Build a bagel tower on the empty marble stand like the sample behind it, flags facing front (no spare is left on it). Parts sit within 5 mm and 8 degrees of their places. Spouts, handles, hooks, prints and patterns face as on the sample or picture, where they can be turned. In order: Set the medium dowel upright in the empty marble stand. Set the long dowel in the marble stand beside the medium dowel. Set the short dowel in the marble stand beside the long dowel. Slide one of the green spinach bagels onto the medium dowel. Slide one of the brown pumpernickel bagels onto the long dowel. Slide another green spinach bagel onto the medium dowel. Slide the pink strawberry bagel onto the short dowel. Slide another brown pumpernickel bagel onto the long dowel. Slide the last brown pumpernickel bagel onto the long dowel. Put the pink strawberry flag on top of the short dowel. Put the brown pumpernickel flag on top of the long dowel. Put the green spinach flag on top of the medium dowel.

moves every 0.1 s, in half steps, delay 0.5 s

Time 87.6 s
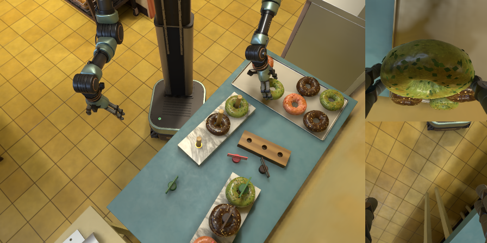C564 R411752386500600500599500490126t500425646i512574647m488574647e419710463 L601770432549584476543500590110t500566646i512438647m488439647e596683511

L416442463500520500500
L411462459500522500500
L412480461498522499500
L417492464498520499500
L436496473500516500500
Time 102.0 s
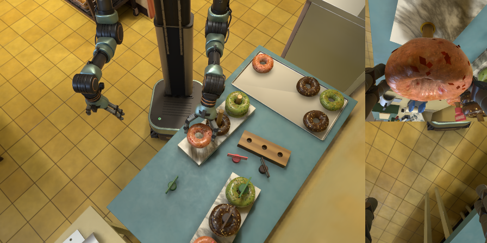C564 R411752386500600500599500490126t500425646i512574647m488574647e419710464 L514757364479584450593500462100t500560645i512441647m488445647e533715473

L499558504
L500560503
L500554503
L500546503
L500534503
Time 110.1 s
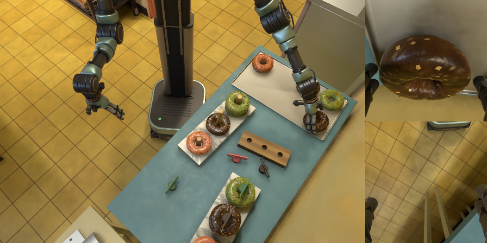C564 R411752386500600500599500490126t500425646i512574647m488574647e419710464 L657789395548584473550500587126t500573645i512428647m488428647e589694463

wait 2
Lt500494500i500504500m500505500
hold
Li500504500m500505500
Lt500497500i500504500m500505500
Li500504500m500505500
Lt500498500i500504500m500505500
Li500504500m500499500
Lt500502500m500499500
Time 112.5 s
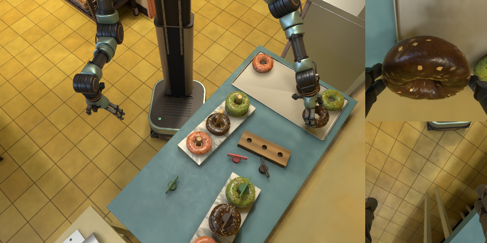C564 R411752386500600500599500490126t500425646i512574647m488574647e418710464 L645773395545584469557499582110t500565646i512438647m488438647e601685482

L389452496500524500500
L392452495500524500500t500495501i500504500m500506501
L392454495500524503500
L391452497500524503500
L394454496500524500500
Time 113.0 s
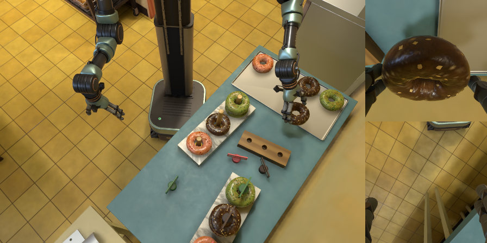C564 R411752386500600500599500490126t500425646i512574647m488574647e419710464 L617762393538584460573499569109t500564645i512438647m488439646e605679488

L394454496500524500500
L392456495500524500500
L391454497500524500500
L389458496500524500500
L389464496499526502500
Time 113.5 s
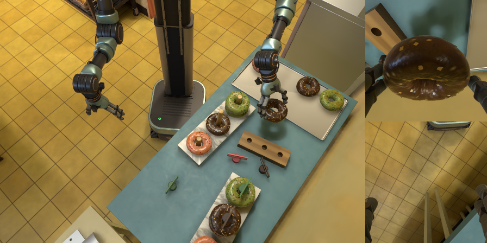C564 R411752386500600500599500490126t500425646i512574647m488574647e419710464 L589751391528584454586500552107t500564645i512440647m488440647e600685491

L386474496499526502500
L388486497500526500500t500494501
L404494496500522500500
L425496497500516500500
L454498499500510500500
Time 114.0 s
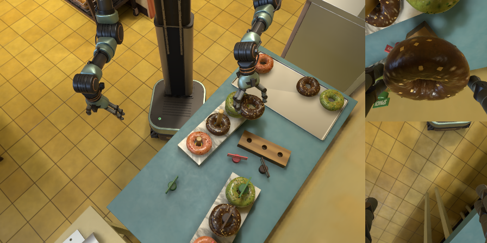C564 R411752386500600500599500490126t500425646i512574647m488574647e419710464 L559739389516584448595500530107t500564645i512440647m488440647e577704493

L482500501
hold
hold
hold
hold
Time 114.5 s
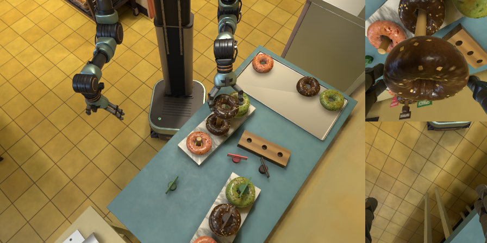C564 R411752386500600500599500490126t500425646i512574647m488574647e419710464 L538738388508584447599500514106t500563645i512440647m488440647e541714494

Li500503501m500506501
hold
L500500503
hold
hold
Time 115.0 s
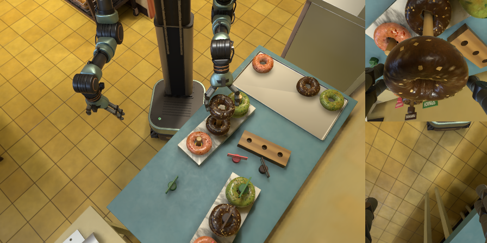C564 R411752386500600500599500490126t500425646i512574647m488574647e419710464 L537738388507584446599500513105t500562646i512440647m488440647e541714494

hold
L500516503502500501500
L502534504503500500500
L502548504503500500500
L502554504
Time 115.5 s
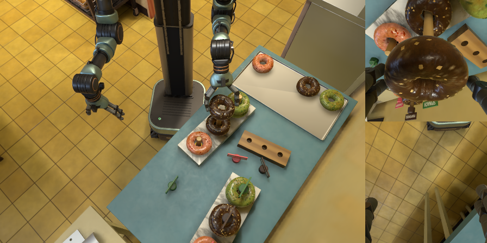C564 R411752386500600500599500490126t500425646i512574647m488574647e419710464 L537738388507584446599500513105t500562646i512441647m488440647e541714495

L499562504
L499566504500500500500
L499572502
L499572502
L500566503
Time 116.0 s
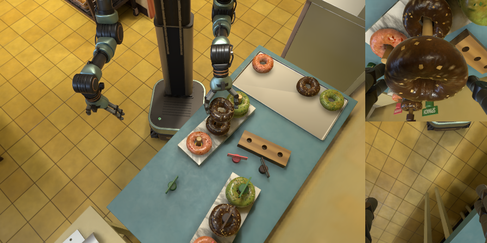C564 R411752386500600500599500490126t500425646i512574647m488574647e419710464 L537747388507585448599500513104t500562646i512441647m488441647e542714496

L500552503
L500536503
L500522503
L500510503
hold
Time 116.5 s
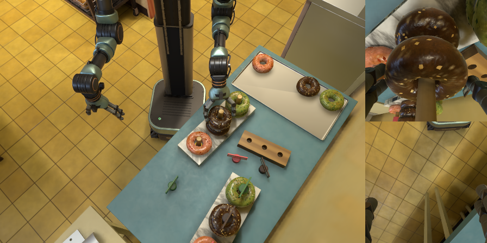C564 R411752386500600500599500490126t500425646i512574647m488574647e419710464 L537766388507585448599500513104t500562646i512441647m488441647e541714498

hold
Lt500496501i500501500m500504501
Lt500499500m500501500
Lt500501500i500499500m500499500
Lt500502500i500498500m500498500
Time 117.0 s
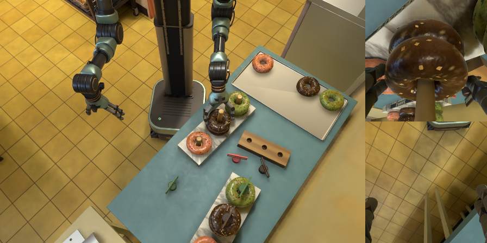C564 R411752386500600500599500490126t500425646i512574647m488574647e419710464 L537772388507585448599500513106t500563646i512441647m488439647e541714498

Lt500504500i500496500m500496500
Lt500505500i500495500m500495500
L499500502t500507500i500491500m500492500
Lm500493500
Li500495499
hold
hold
Li500499500
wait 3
L500480510t500504500i500497500m500497500
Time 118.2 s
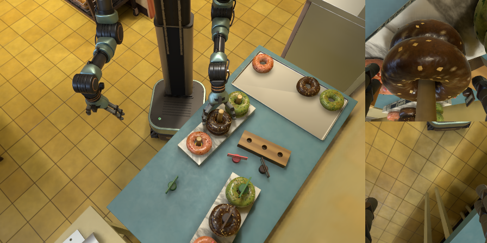C564 R411752386500600500599500490126t500425646i512574647m488574647e419710464 L537772388507585448599500513125t500572645i512429647m488429647e541714498

L500460517
L503434527500498500500
L511414533500494500500i500499500m500499500
L530402534500486500500
L548404533500480500500
L565414533500472500500
L578428535500468500500
L588466539500464500500
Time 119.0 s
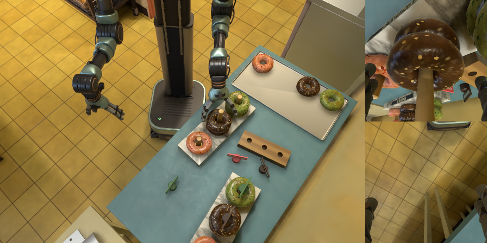C564 R411752386500600500599500490126t500425646i512574647m488574647e419710464 L537762392508585448599500514126t500576645i512426647m488426647e541713503

L595500543500460500500
L597526547500458500500
L597532547498458499500
L596534545498460499500
L596532545500460500500
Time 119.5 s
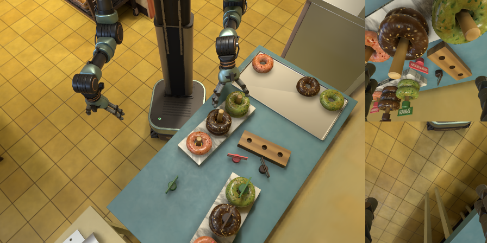C564 R411752386500600500599500490126t500425646i512574647m488574647e419710464 L552741401518585451594500535126t500576645i512426647m488426647e567707505

L595532543500460500500
L597532544498458499500
L596532545498458499500
L594532544500460500500
L594532544500460500500
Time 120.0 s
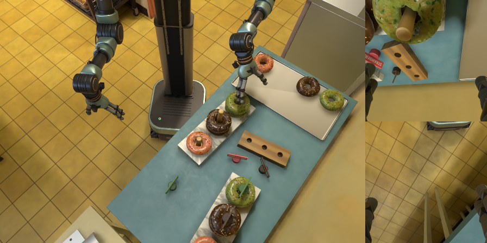C564 R411752386500600500599500490126t500425646i512574647m488574647e419710464 L577748412535585460576500565126t500576645i512426647m488426647e597684504

L594532544500460500500
L594530544498458499500
L597530544498458499500
L597532544501460498500
L597532544501460498500
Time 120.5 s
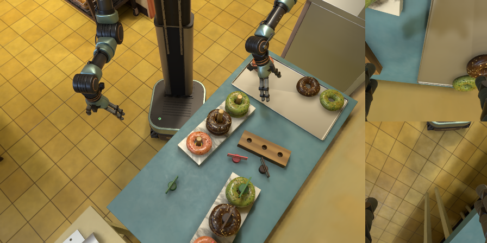C564 R411752386500600500599500490126t500425646i512574647m488574647e419710464 L603757423547585474548500588126t500576645i512426647m488426647e612664495

L591530542500462500500
L588528542500462500500
L570522534500470500500
L547516524498480499500
L524506515500490497500
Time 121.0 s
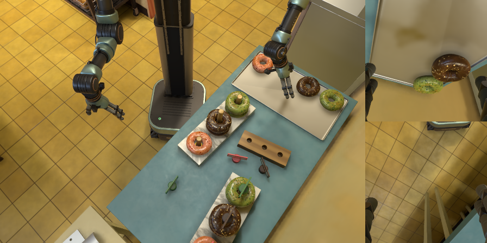C564 R411752386500600500599500490126t500425646i512574647m488574647e419710464 L628766434553584493514500599126t500576645i512426647m488426647e614660492

L505500506
L499496502500500500500
hold
hold
L512508504t500498500i500501500m500501500
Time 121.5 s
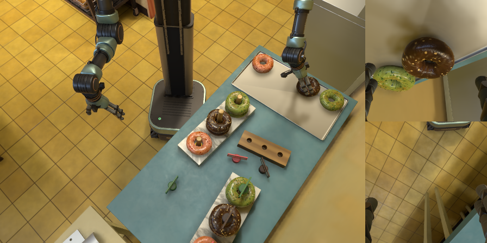C564 R411752386500600500599500490126t500425646i512574647m488574647e418710464 L646773443554584506487501599126t500576645i512426647m488426647e612665493

L528520506t500495501i500503501m500503501
L541534508t500498500i500502500m500502500
L547544507501500498500t500497501i500503501m500503501
L535550506t500501499i500500499m500500499
L518550506
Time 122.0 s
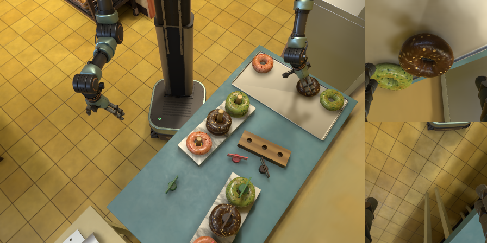C564 R411752386500600500599500490126t500425646i512574647m488574647e418710464 L647773443554584507487500599126t500576645i512426647m488426647e611666493

L505540504
L499530502t500501500i500499500m500499500
hold
L498502503
hold
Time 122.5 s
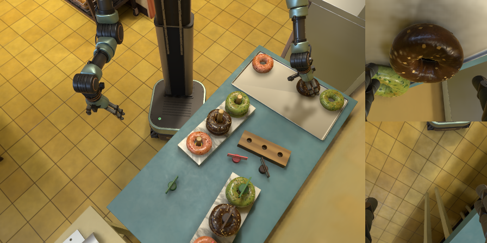C564 R411752386500600500599500490126t500425646i512574647m488574647e418710464 L657784444554584508487499599126t500572646i512429647m488429647e603681493

L499498502
Lt500496500i500504500m500504500
Lt500495500i500505500m500505500
Lt500495500i500505500
Lt500496500i500504500m500504500
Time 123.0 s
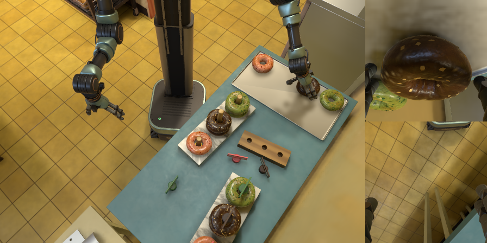C564 R411752386500600500599500490126t500425646i512574647m488574647e418710464 L657789445554584507487500599126t500573646i512428647m488428647e600685492

Li500505500m500504500
Lt500497500i500504500m500504500
Lt500497500i500504500m500504500
Lt500502500i500499500m500504500
Lt500499500i500501500m500501500
Lt500495502i500504501m500502501
L498494503
L499478502t500494501i500504501m500503501
L499458502i500504501
L491438496498504499500
L474432491500510500500i500505501
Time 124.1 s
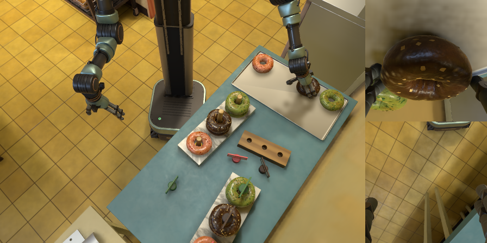C564 R411752386500600500599500490126t500425646i512574647m488574647e419710464 L657789444554584507487500599113t500567645i512436647m488438647e600685492

L442436477500520500500
L415446467500530500500
L399454458500536500500
L398458457500538500500
L399458458500536500500m500504500
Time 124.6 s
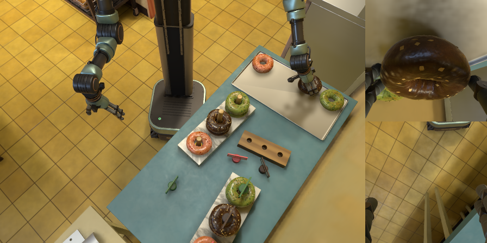C564 R411752386500600500599500490126t500425646i512574647m488574647e418710464 L656781444555584506489500599111t500565646i512437647m488437647e607673494

L401458460500536500500
L400458457500538500500
L399458458500538500500
L402458458500538500500
L402458458500536500500
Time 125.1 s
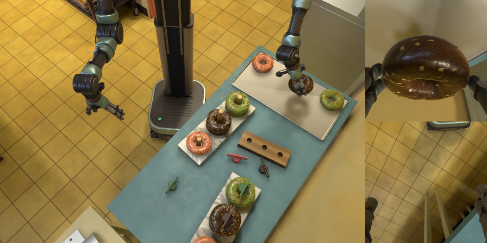C564 R411752386500600500599500490126t500425646i512574647m488574647e418710464 L634768434554584491517500599110t500564646i512438647m488438647e613660492

L402458458499536502500
L398458457499538502500
L399458458500538500500
L402460458500538500500
L400460457500538500500
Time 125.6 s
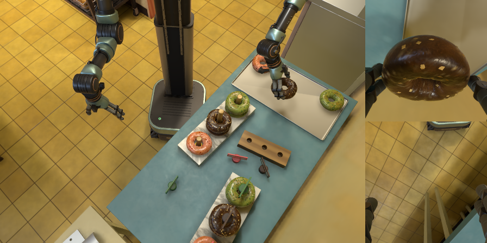C564 R411752386500600500599500490126t500425646i512574647m488574647e419710464 L608758422548584474548500588109t500564646i512438647m488439647e612663493

L400460457500538500500
L397460454498538499500t500496501m500503501
L399462456498540499500i500503500
L398468457500540500500
L399474458500540500500
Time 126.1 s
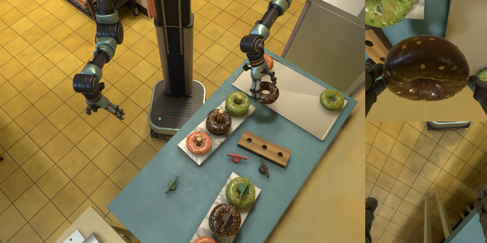C564 R411752386500600500599500490126t500425646i512574647m488574647e419710464 L580747409535584459576500565108t500564646i512439647m488439647e599683501

L400482457499538502500t500495500m500503500
L401490455499538502500
L422496465500530500500i500503500m500504500
L445496477498522499500
L473498493i500505501m500505501
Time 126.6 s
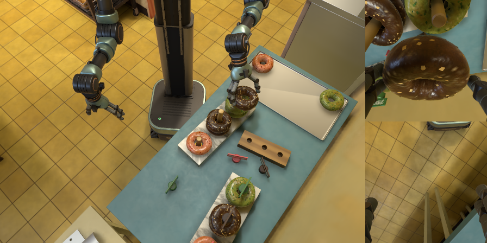C564 R411752386500600500599500490126t500425646i512574647m488574647e419710464 L557739398521584450592500539108t500564646i512439647m488439647e567708500

L493498500
hold
hold
L500498503
Lt500495501i500503500m500503500
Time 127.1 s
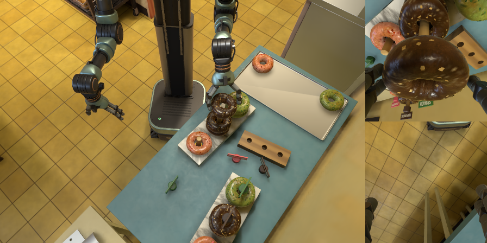C564 R411752386500600500599500490126t500425646i512574647m488574647e419710464 L537737388508584446599500514107t500563645i512439647m488439647e541714495

L500508503
L500524503503502500500
L502542504
L502550501503500500500
L500556503
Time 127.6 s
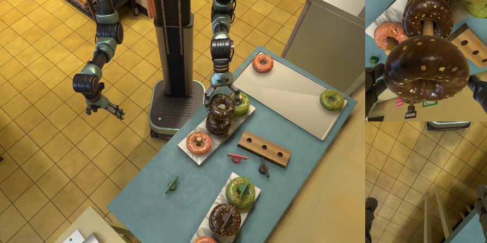C564 R411752386500600500599500490126t500425646i512574647m488574647e419710464 L537738388507584445599500514106t500563645i512440647m488440647e541714495

L499562502
L499562504t500494501m500505501
L499554504
L500540503
L500528503
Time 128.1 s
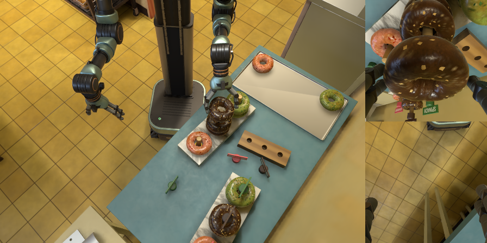C564 R411752386500600500599500490126t500425646i512574647m488574647e419710464 L537747388507585447599499513106t500563645i512440647m488440647e541714497

L500516503
hold
hold
Lt500496500m500503500
L500500500t500499500i500501500m500501500
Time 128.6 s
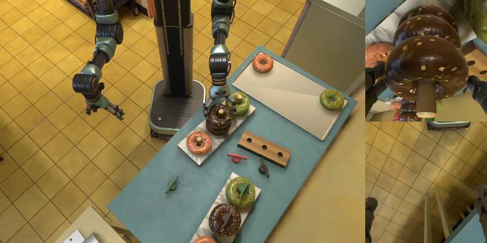C564 R411752386500600500599500490126t500425646i512574647m488574647e419710464 L537761389507585447599499513105t500563646i512440647m488440647e541714499

Lt500501500i500499500m500499500
Lt500502500i500497500m500498500
L500498503t500503500i500496500m500496500
Lt500504500i500495500m500495500
Lt500507500i500492500m500492500
Li500493500m500493500
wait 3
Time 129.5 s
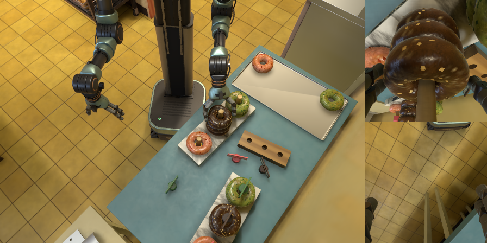C564 R411752386500600500599500490126t500425646i512574647m488574647e419710464 L537762389507585447599499513113t500566645i512436647m488436647e541714499

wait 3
L500484507
L498470513
L497452520
L498444523
L497446520
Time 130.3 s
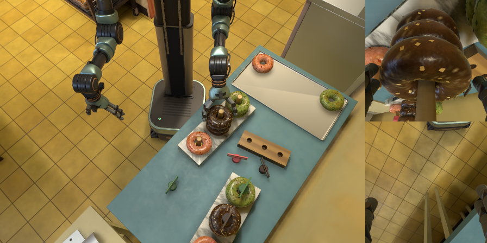C564 R411752386500600500599500490126t500425646i512574647m488574647e419710464 L537762389507585447599499513126t500572645i512429647m488429647e541714499

L498458513
L500476507
hold
hold
hold
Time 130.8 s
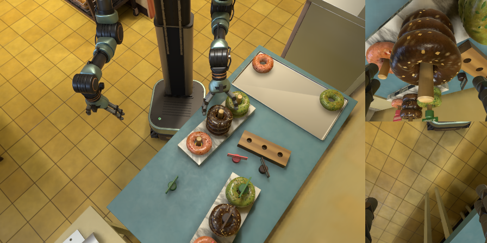C564 R411752386500600500599500490126t500425646i512574647m488574647e419710464 L536750393507585447599500513126t500572645i512429647m488429647e540713502

hold
B501500499
B509503492
B523509480
B535514470
B536515469
B526510478
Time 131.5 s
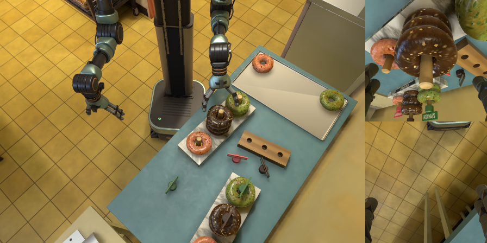C564 R411752386500600500599500490126t500425646i512574647m488574647e419710464 L536749394507585447599499513126t500572645i512429647m488429647e540713502

hold
L497490518498500499500
hold
hold
hold
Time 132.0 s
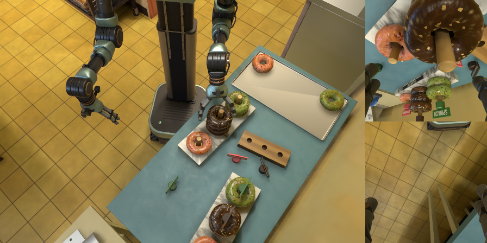C564 R406752378500600500598500482126t500425646i512574647m488574647e419710454 L531749375503585447600499505126t500572645i512429647m488429647e543713483

hold
hold
hold
hold
hold
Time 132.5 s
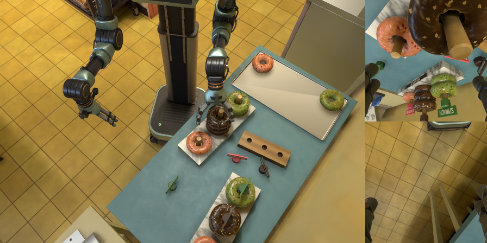C564 R404751380500600499598500481126t500425646i512574647m488574647e419710455 L530748377503584446600499504126t500572645i512429647m488429647e542713483

L502498501500494500500t500496500i500503500m500503500
L506502492502486501500t500488500i500511500m500511500
L509506484504478501500t500487500i500512500m500512500
L511508481504470501500t500490500i500511500m500511500
L514508481504464501500t500494500i500511500m500511500
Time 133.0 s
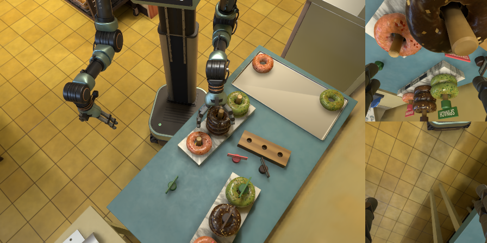C564 R405752378500600500598500481126t500425646i512574647m488574647e419710454 L530749374503585447600499504126t500572645i512429647m488429647e543713483

L516508482504462501500t500496500i500512500m500511500
L517506480504460501500t500496500i500511500m500511500
L518508479505460504500t500494500i500510500m500511500
R500498500 L517508477505460504500t500492500i500505500m500505500
L518508476505460504500t500491500i500504500m500504500
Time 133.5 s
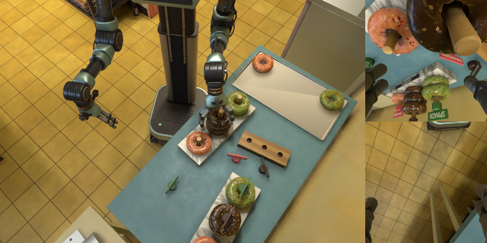C564 R405752378500600500598500481126t500425646i512574647m488574647e419710454 L532750371512586450598499522098t500558645i512443647m488443647e538714477

L517508477505460504500t500494500i500501500m500500499
L518508479503462502500t500501500i500504500m500504500
L517508480503462502500t500501500i500501500m500501500
L518508479504460505500t500497500i500501500m500501500
L518508479504460505500t500495500
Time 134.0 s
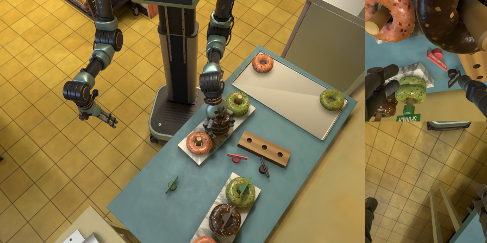C564 R405752378500600500598500481126t500425646i512574647m488574647e419710454 L537753365526588461584500554076t500549646i512457647m488457647e535715464

L518510479504462505500t500499500i500501500m500501500
L518514479502462504500t500496500i500504500m500504500
L518518479501460506500t500498500i500500499m500500501
L518530479501460506500i500499500m500499500
L518542479501462506500
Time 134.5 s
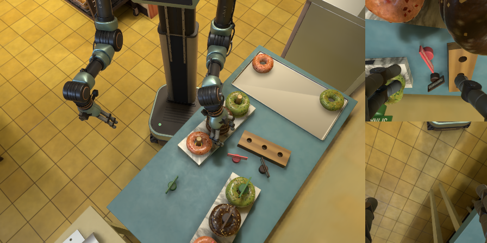C564 R404752378500600500598500481126t500425646i512574647m488574647e419710454 L542755360534591475560500580069t500545646i512459647m488459647e536715450

L518552479501462506500
L517552480501464506500
L513542485499470504500
L510528490499480504500
L505514496499490502500
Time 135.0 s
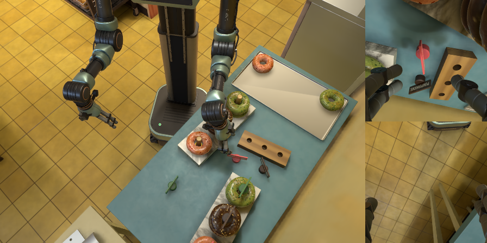C564 R404752378500600500598500481126t500425646i512574647m488574647e419710454 L546761354536593489528500596065t500542646i512460646m488460647e540712437

hold
hold
hold
L504514501t500495500i500505500m500505500
L512532501
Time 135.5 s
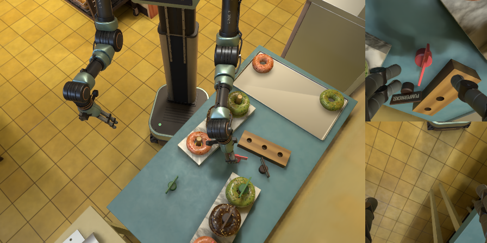C564 R405752378500600500598500481126t500425646i512574647m488574647e419710454 L550773350534594499503500600066t500542646i512459647m488459647e541709429

L517550500t500495500i500505500m500505500
L520558500t500495500i500505500m500505500
L520558500499498502500i500503500m500503500
L518550499i500503500m500503500
L514538501t500497499i500503499m500503499
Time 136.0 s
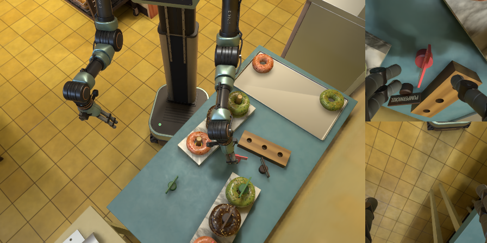C564 R404752378500600500598500481126t500425646i512574647m488574647e419710454 L550775349535594499503500600062t500540646i512461647m488461647e541708428

L509526502t500500499i500501500m500501500
L503512502t500501500
L502502501500500500500
hold
hold
